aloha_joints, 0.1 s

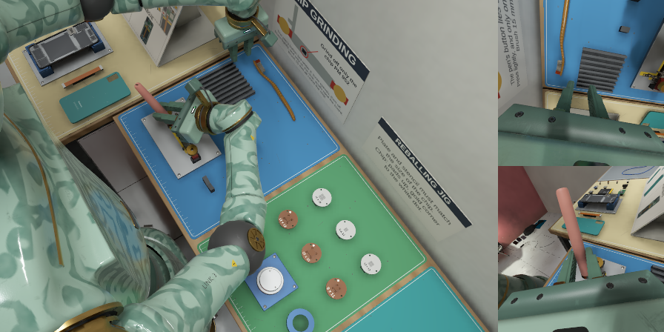R joints 50 -9 -78 51 -88 71 68, 315 216 92, -51 74 -45, 82 57 1, 19. L joints 58 29 -57 68 92 -110 -28, 547 250 102, -1 0 -100, -100 5 1, 27. Torso joints 405. Base. Camera 189 -283 990, 23 29 -93, 84 -55 3
[1.013, 0.506, -0.991, 1.186, 1.600, -1.911, -0.491, 0.24, 0.869, -0.151, -1.363, 0.892, -1.542, 1.246, 1.192, 0.17, 0.405, 0.000, 0.000, 0.000]

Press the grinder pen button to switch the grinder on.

[1.013, 0.506, -0.991, 1.186, 1.600, -1.911, -0.491, 0.24, 0.867, -0.151, -1.363, 0.888, -1.542, 1.246, 1.187, 0.00, 0.405, 0.000, 0.000, 0.000]
